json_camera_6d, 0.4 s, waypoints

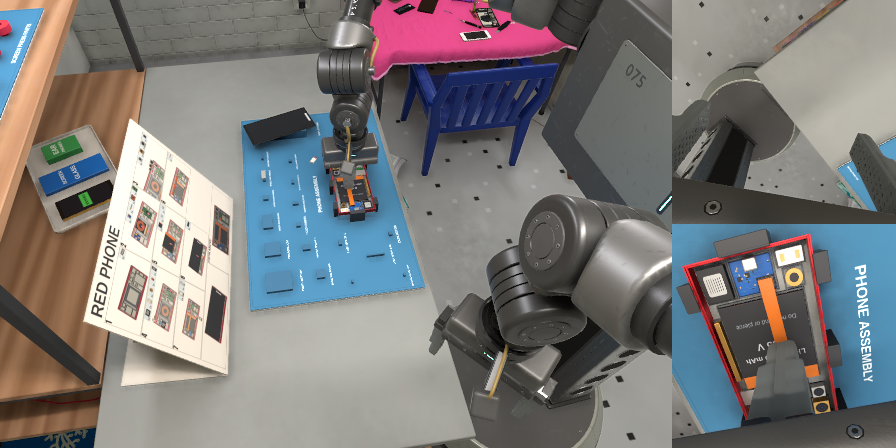R 28 -93 1056, -1 60 80, -99 12 -10, 0. L 177 189 598, -1 60 80, -76 -53 39, 110. Base. Camera 836, 0 -60 -80
{"right": {"position": [0.028, -0.093, 1.056], "rotation": [0.152, 0.793, -0.590, -0.988, 0.118, -0.095], "gripper": 0.000}, "left": {"position": [0.177, 0.189, 0.598], "rotation": [-0.653, 0.604, -0.457, -0.757, -0.525, 0.388], "gripper": 0.110}, "base": [0.000, 0.000, 0.000]}

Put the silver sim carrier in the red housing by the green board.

{"right": {"position": [0.004, -0.135, 1.063], "rotation": [-0.054, 0.801, -0.596, -0.999, -0.046, 0.028], "gripper": 0.022}, "left": {"position": [0.176, 0.189, 0.598], "rotation": [-0.653, 0.604, -0.457, -0.757, -0.525, 0.389], "gripper": 0.110}, "base": [0.000, 0.000, 0.000]}
